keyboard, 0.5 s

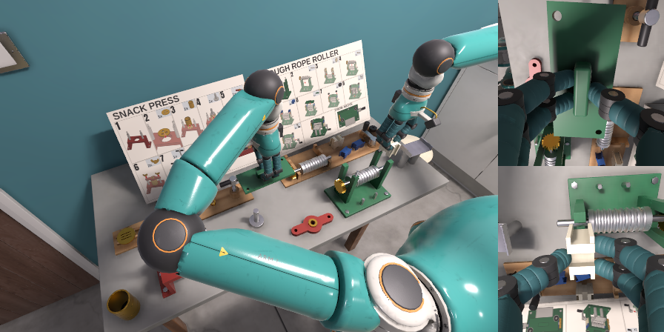R 364 529 533, -1 100 0, -91 -1 -41, 17, tips 0 -17 145, 12 17 146, -12 17 146. L 17 521 438, 1 100 3, -41 -2 91, 8, tips 0 13 145, 12 -12 146, -12 -11 146. Base. Camera 726, -4 75 66, 100 5 0

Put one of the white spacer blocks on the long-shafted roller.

R> f12 x15 L> x8
